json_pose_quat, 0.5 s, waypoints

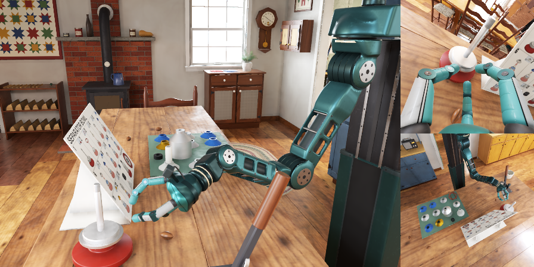R 731 -9 109, 84 -31 -44, -35 -94 0, 38, tips 0 -27 153, 23 13 152, -24 14 153. Base. Camera 893 665 525, -41 -86 -31, -90 43 0
{"arm": {"position": [0.731, -0.009, 0.109], "rotation": [0.094, 0.834, -0.150, 0.522], "gripper": 0.038, "thumb": [0.000, -0.027, 0.153], "index": [0.023, 0.013, 0.152], "middle": [-0.024, 0.014, 0.153]}, "base": [0.000, 0.000, 0.000]}

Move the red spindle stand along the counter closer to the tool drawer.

{"arm": {"position": [0.731, -0.009, 0.099], "thumb": [0.000, -0.028, 0.152], "index": [0.023, 0.014, 0.152], "middle": [-0.023, 0.014, 0.152]}, "base": [0.000, 0.000, -0.001]}
